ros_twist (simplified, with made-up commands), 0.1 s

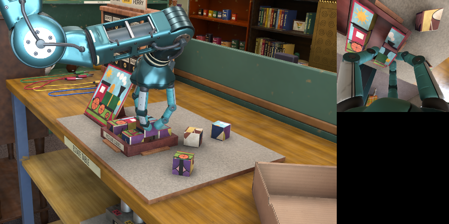R 411 135 79, 0 2 -100, 38 -92 -2, 32, tips 0 -44 153, 12 7 152, -12 7 152. Base. Camera 241 -718 406, 23 92 -33, 97 -22 4

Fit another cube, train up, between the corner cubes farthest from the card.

twist: {linear: {x: 0.002, y: 0.001, z: -0.051}, angular: {x: 0.00, y: 0.00, z: 0.00}}
gripper: {position: 0.017}
thumb: {thumb_x: 0.000, thumb_y: 0.000, thumb_z: 0.000}
index: {index_x: 0.000, index_y: 0.000, index_z: 0.000}
middle: {middle_x: 0.000, middle_y: 0.000, middle_z: 0.000}
cmd_vel: {linear: {x: 0.000, y: 0.000}, angular: {z: 0.00}}
